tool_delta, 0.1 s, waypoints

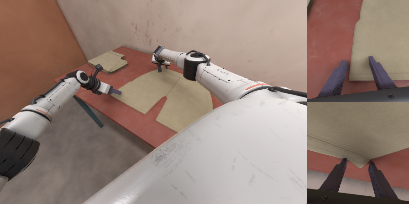R 80 469 780, 16 74 65, -96 -3 27, 54. L -247 468 485, 25 80 55, 89 2 -45, 54. Base. Head -35 50. Camera 1290, 0 77 64, 100 0 0

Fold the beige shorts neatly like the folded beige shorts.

R502500502500501500500 L499500502501500499500 B500500500 E501500
